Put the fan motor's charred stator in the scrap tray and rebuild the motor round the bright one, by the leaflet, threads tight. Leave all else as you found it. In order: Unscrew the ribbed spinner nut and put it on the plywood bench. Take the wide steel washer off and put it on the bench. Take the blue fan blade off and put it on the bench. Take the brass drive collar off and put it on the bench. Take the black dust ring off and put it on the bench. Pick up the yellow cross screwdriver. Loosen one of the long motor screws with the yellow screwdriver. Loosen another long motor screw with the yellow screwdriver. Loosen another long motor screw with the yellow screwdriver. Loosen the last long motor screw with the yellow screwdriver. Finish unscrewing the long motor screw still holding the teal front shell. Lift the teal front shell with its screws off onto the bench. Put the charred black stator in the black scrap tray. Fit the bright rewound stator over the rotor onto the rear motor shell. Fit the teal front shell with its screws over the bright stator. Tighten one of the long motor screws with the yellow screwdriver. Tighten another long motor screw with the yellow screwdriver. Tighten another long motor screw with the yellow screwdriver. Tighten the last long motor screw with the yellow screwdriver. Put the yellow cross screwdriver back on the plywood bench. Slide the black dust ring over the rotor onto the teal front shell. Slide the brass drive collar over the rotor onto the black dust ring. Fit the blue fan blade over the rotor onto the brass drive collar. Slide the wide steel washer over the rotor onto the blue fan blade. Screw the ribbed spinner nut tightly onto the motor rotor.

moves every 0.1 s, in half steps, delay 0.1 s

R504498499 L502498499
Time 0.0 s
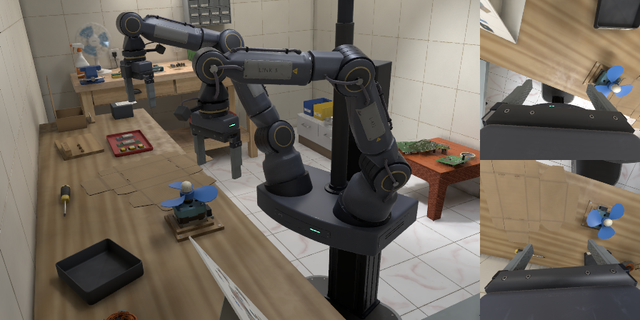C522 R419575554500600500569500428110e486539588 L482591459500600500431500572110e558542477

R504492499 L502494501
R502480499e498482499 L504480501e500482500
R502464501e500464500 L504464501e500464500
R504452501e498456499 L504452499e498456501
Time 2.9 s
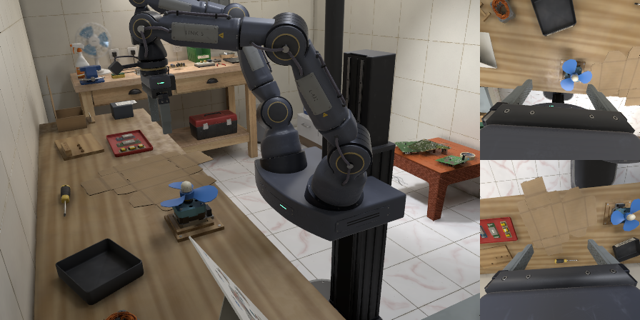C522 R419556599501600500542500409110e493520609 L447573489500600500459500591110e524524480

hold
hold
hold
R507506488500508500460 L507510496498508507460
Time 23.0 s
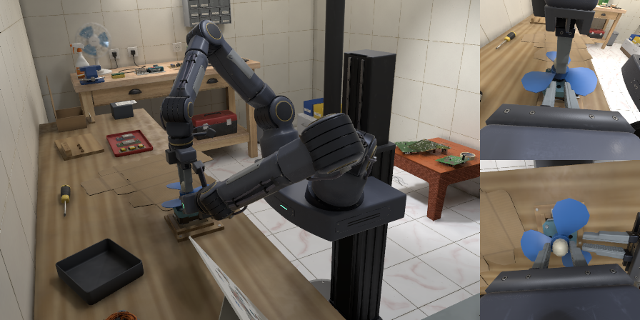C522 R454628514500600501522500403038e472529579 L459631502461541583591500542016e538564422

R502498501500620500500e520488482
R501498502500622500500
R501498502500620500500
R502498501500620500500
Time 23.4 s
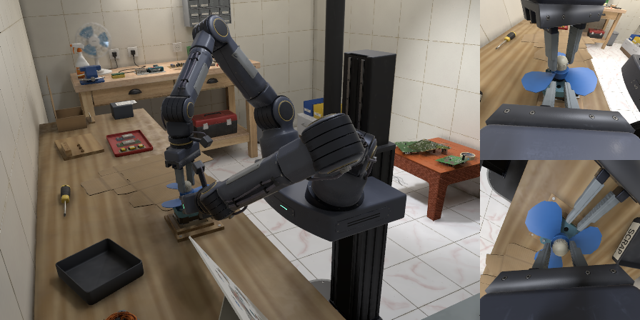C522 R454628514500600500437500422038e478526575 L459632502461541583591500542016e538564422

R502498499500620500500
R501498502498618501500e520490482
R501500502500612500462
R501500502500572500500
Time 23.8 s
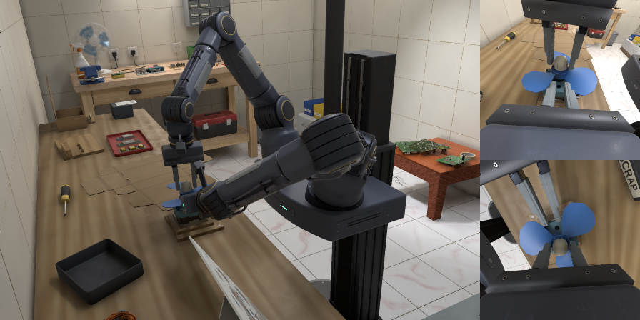C522 R454628514500600500400500500038e483523571 L459631502461541583591500542016e538564422

hold
hold
hold
hold
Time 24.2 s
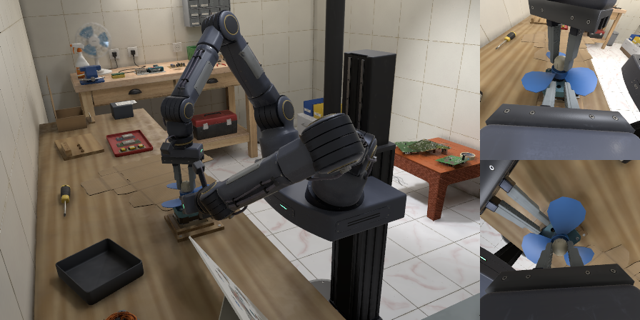C522 R454628514500600500402500520029e483523570 L459632502461541583591500542016e538564422

R502500501500450500500
R502500501501400502500
R501500504500382500500e471514522
R501500504500380500500
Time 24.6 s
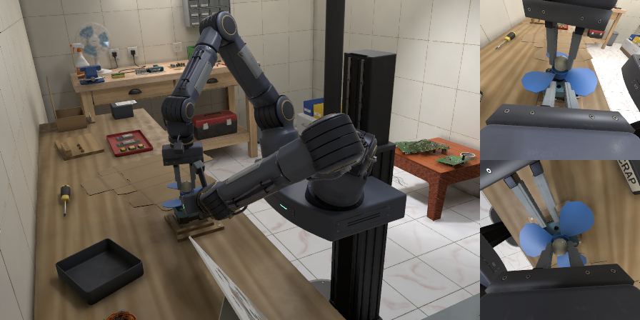C522 R454628514500600500407500463029e480525573 L459631502461541583591500542016e538564422

R501500504500380500500
R501500502500380500500
R501500502500378500500
R501500502500382500500e470520518
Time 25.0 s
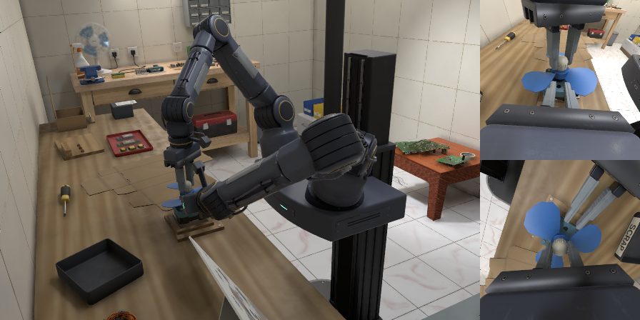C522 R454628514500600500471500404029e475528577 L459631502461541583591500542016e538564422

R502500501500380500500
R502500501500378500500
R502500501500378500500
R501500502500382500500e472522518
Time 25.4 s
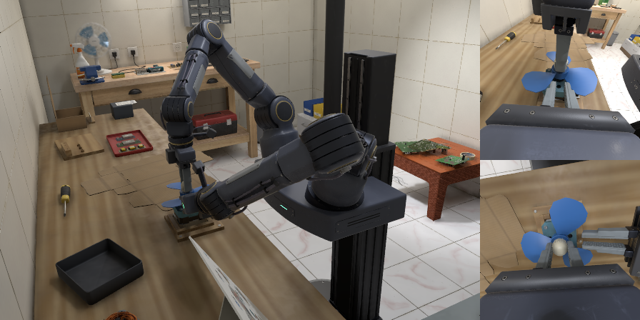C522 R454628514500600500557500418029e469531581 L459631502461541583591500542016e538564422

R501500502500382500500
R501500502500380500500
R502500501500378500500
R502500501500376500500e473528515
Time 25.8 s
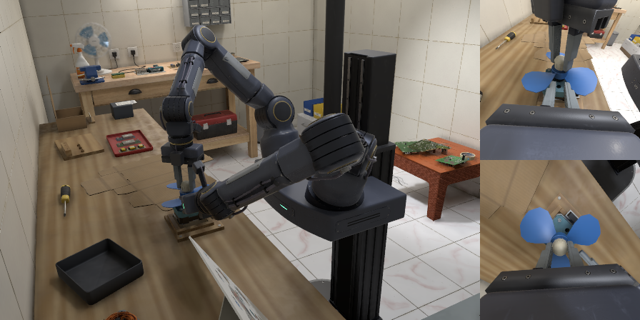C522 R454628514500600500600500493029e464536584 L459631502461541583591500542016e538564422

R502500501500380500500
R501500502500378500500
R502500501500378500500e472532513
R502500501500380500500
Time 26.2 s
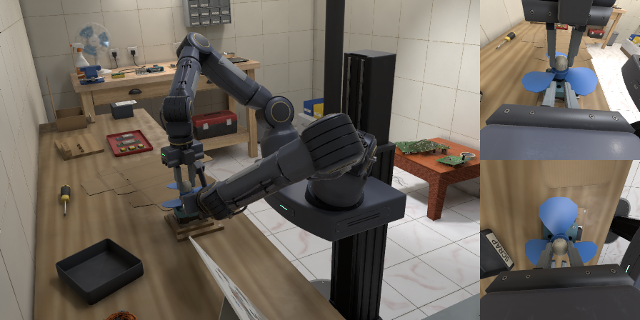C522 R454628514500600500568500573029e459542587 L459631502461541583591500542016e538564422

R502500501500378500500
R501500502500378500500
R501500502500382500500e473536509
R501500502500380500500
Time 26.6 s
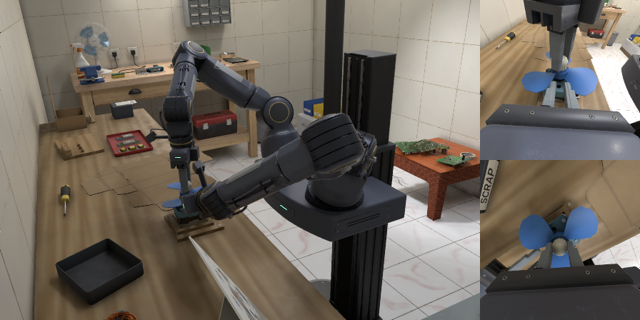C522 R454628514500600500496500600029e455546589 L459631502461541583591500542016e538564422

R503500503500380500500
R503500503501380502500e481536505
R502500501501378502500
R501500502500388500510
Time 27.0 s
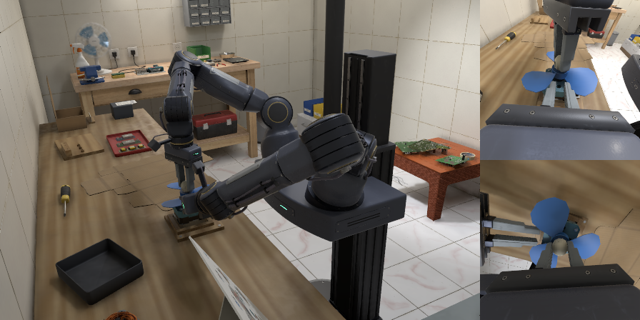C522 R454628514500600500413500550029e450556591 L459632502461541583591500542016e538564422

R501500502500430500509
R501500502500474500500
hold
R502498501500508500500
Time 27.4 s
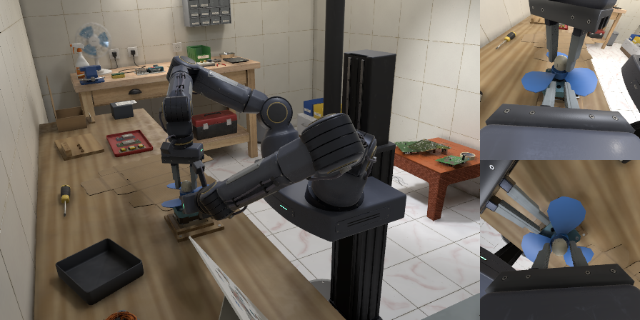C522 R454628514500600500402500520038e448558591 L459631503461541583591500542016e538564422

R502498501500550500500e503490497
R502498501500596500500
R502500501500618500500
R502498501500622500500e519470493
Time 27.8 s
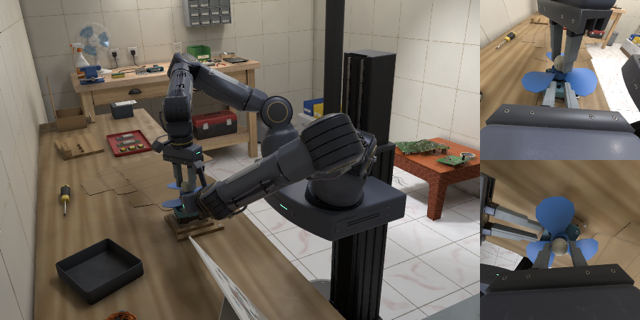C522 R454628514500600500429500570038e451553591 L459631503461541583591500542016e538564422

R501498502500622500500
R501498502500622500500
R500498500500620500500e518470489
R502498499500620500500
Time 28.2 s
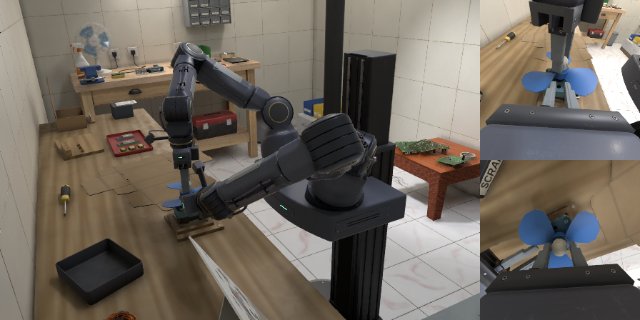C522 R454628514500600500511500599038e455546589 L459631503461541583591500542016e538564422

R502498501500620500500
R502498501500620500500e522474490
R502498501500620500500
R501498502500622500500
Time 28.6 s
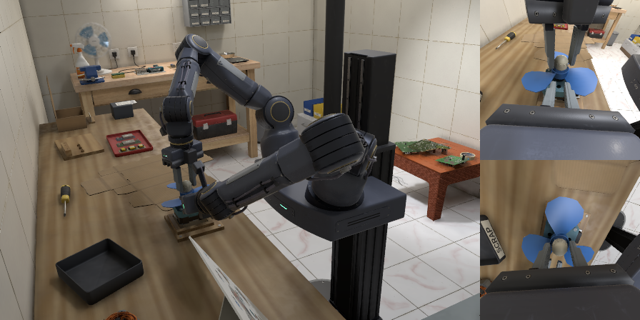C522 R454628514500600500584500554038e460540586 L459632502461541583591500542016e538564422

R501498502500622500500e521476486
R501500502500620500500
R501500502500620500500
R502498499498622501500
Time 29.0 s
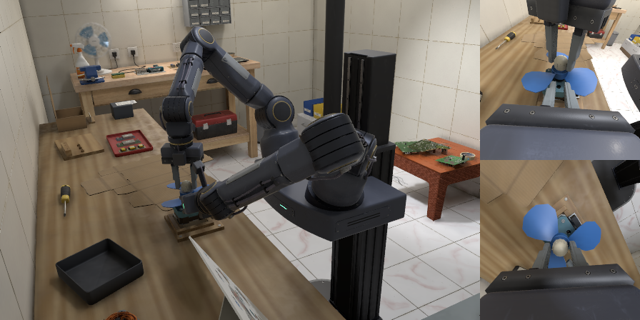C522 R454628514500600500595500467038e465535583 L459631503461541583591500542016e538564422

R502498501500622500500e521482486
R502498501500622500500
R501498502500622500500
R501498502500618500500
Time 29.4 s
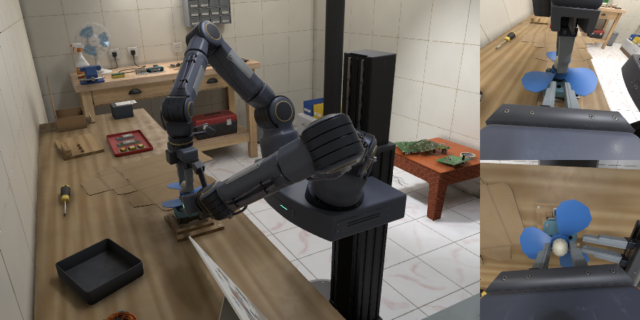C522 R454628514500600500533500406038e471530580 L459632502461541583591500542016e538564422

R501498502500620500500
R502498501498620501500e519488485
R502498501498620501500
R501498502500620500500
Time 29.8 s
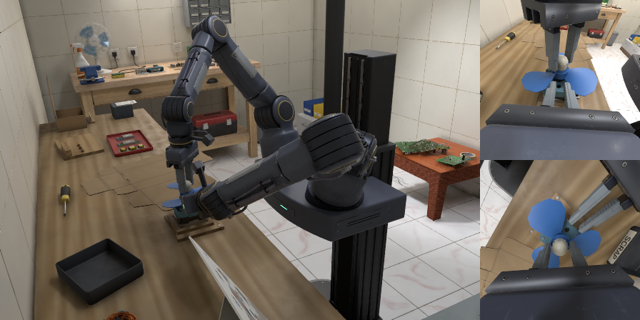C522 R454628514500600500457500410038e475528577 L459631502461541583591500542016e538564422

R502498501500620500500
R502500501500622500500
R502500501500622500500
R501498502500612500462e518494483
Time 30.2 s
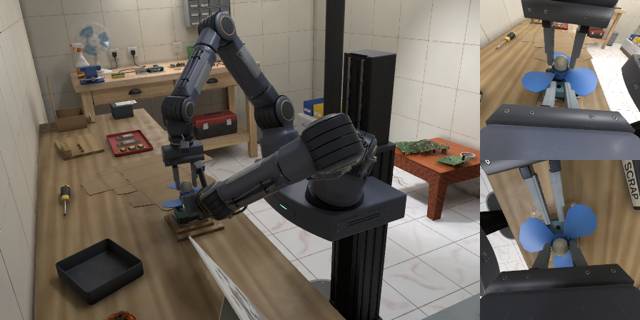C522 R454628514500600500401500489038e482524572 L459631502461541583591500542016e538564422

R501498502498570501500
hold
R501500502500504500500
hold
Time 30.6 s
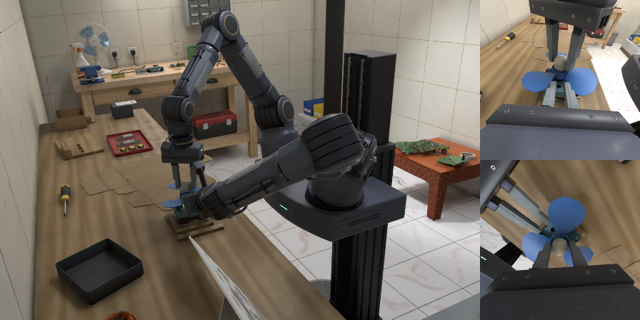C522 R454628514500600500402500520034e483523571 L459631502461541583591500542016e538564422

hold
hold
hold
R502500501500450500500
R502500501500400500500
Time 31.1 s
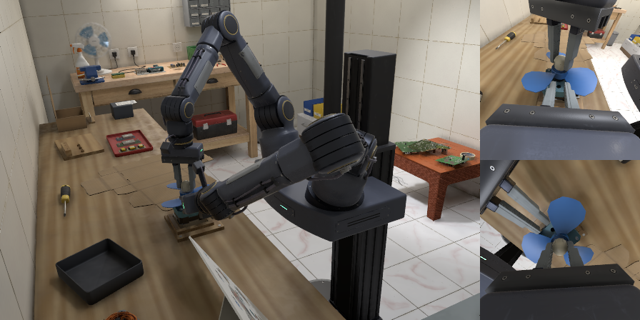C522 R454628514500600500400500508029e482524571 L459631502461541583591500542016e538564422

R502500501500378500500
R502500501500378500500
R502500501500380500500e470516520
R501500502500380500500
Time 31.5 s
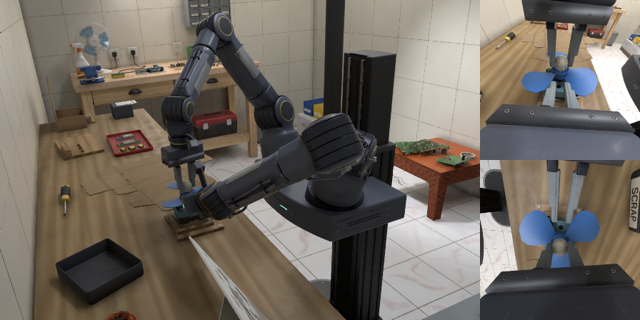C522 R454628514500600500432500426029e477526575 L459631502461541583591500542016e538564422

R501500504500380500500
R501500504500380500500
R501500502500380500500
R501500502501380502500e469522516
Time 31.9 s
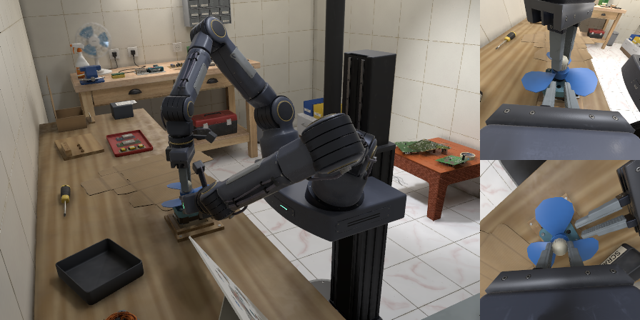C522 R454628514500600500515500401029e472529579 L459631502461541583591500542016e538564422

R501500502501378502500
R501500502500380500500
R501500502500378500500
R501500502501378502500
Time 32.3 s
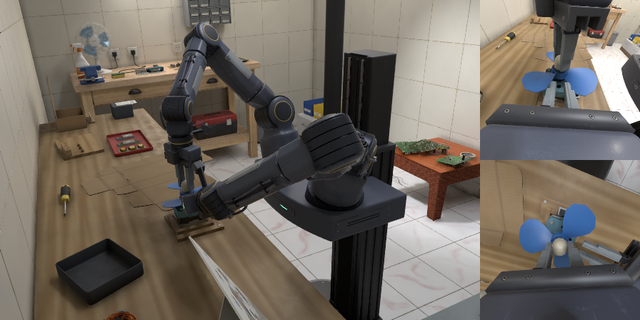C522 R454628514500600500586499449029e466534583 L459631502461541583591500542016e538564422

R502500501501378502500e472528513
R501500502501382502500
R501500502500380500500
R501500502500378500500
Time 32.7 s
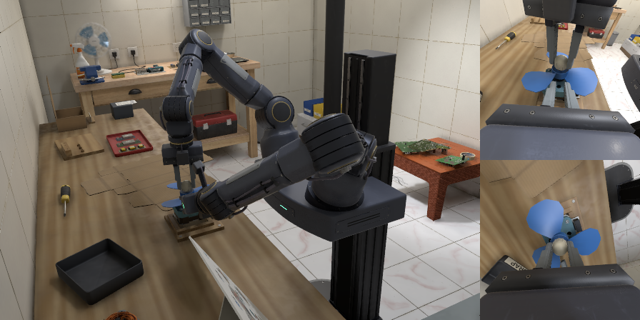C522 R454628514500600500593500537029e461539586 L459631502461541583591500542016e538564422

R501500502501378502500e472530511
R501500502501378502500
R501500502500380500500
R502500501500380500500
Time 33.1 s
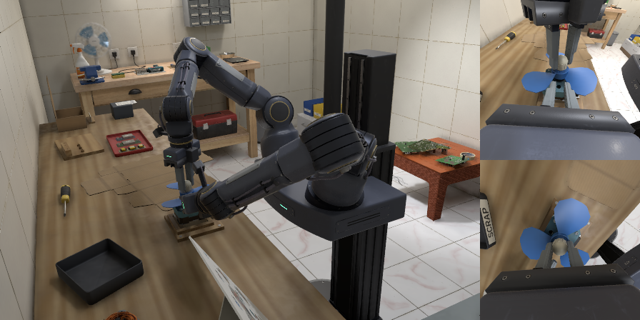C522 R454627514500600500530500595029e456545588 L459631502461541583591500542016e538564422

R502500501500378500500e476536510
R502500501500378500500
R501500502500378500500
R501500502500378500500e479536507
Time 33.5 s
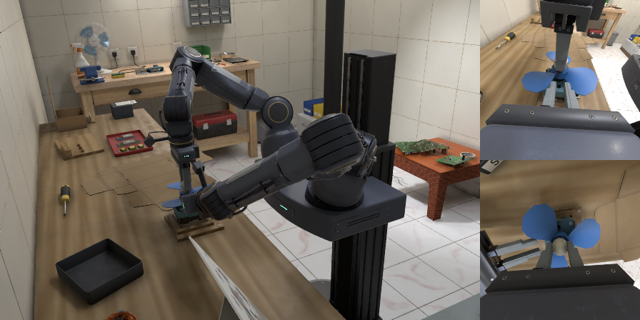C522 R454627514500600500453500588029e452550590 L459632502461541583591500542016e538564422

R502500501500380500500
R502500501500388500510
R502500501500430500509
R502500501500472500500
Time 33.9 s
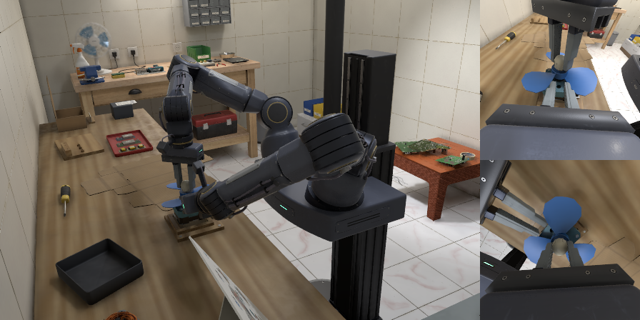C522 R454627514500600500403500525029e449557591 L459631503461541583591500542016e538564422

hold
R501500502
hold
R501500502500508500500e496506501
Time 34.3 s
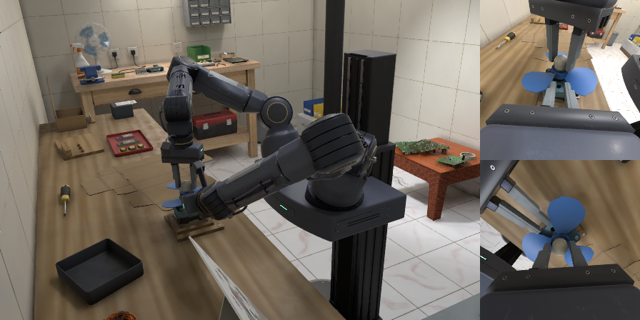C522 R454628514500600500402500520038e448558591 L459631503461541583591500542016e538564422

R502498501500548500500e502494499
R502498501500590500500
R502498501498608501500
R502498501498612501500e517472495
